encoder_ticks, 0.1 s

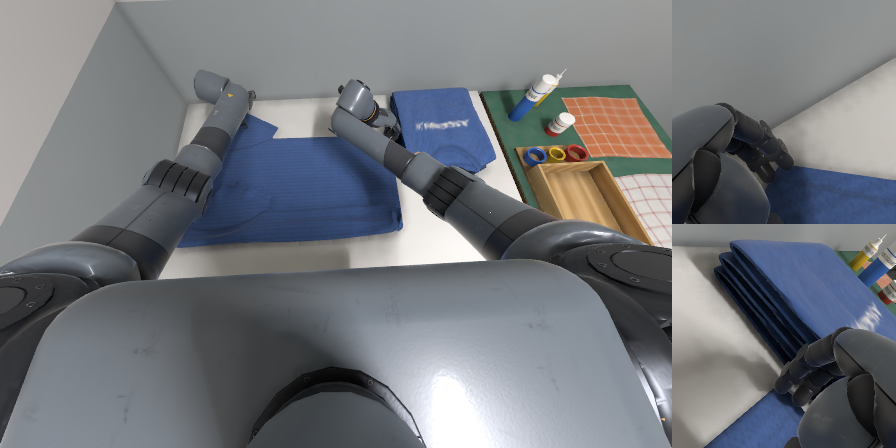R joints 44 13 -46 57 5 -95 110, 657 -178 24, 0 -2 -100, 34 -94 2, 59, tips 17 9 124, 27 84 125, 6 85 125, -16 84 121. L joints 48 17 -18 37 13 -46 28, 769 289 25, 1 0 -100, -98 -20 -1, 56, tips 16 -10 124, 27 -83 125, 6 -83 125, -16 -84 121. Torso joints 701. Base. Head -3 69. Camera 106 -3 630, 36 -2 -93, -6 -100 0
2546,2200,1525,2697,2105,965,3302,59,17,9,124,27,84,125,6,85,125,-16,84,121,2591,2239,1845,2469,2197,1527,2370,56,16,-10,124,27,-83,125,6,-83,125,-16,-84,121,701,0,0,2048,2011,2830

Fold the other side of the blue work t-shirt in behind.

2545,2197,1522,2684,2105,977,3305,59,17,9,124,27,84,125,6,85,125,-16,84,121,2603,2234,1840,2435,2202,1549,2369,56,16,-11,124,27,-83,125,6,-83,125,-16,-83,121,701,0,0,2048,2011,2829
